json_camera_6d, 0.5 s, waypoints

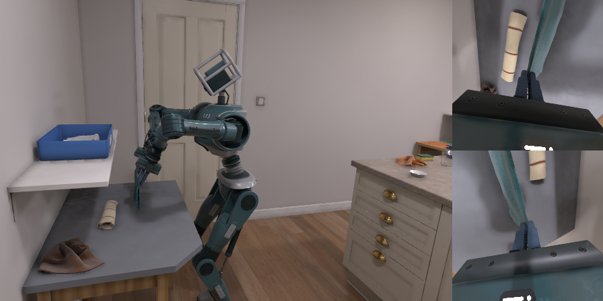R -470 109 1644, -46 88 6, -83 -41 -38, 4. L -410 155 1465, -47 88 7, 83 41 38, 4. Base. Camera 1426, 4 -97 -24
{"right": {"position": [-0.470, 0.109, 1.644], "rotation": [0.309, 0.227, -0.923, -0.830, -0.410, -0.379], "gripper": 0.004}, "left": {"position": [-0.410, 0.155, 1.465], "rotation": [-0.306, -0.238, 0.922, 0.830, 0.407, 0.381], "gripper": 0.004}, "base": [0.000, 0.000, 0.000]}

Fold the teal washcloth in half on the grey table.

{"right": {"position": [-0.465, 0.137, 1.642], "rotation": [0.310, 0.223, -0.924, -0.808, -0.452, -0.379], "gripper": 0.004}, "left": {"position": [-0.403, 0.182, 1.462], "rotation": [-0.313, -0.236, 0.920, 0.805, 0.448, 0.389], "gripper": 0.004}, "base": [0.000, 0.000, 0.000]}
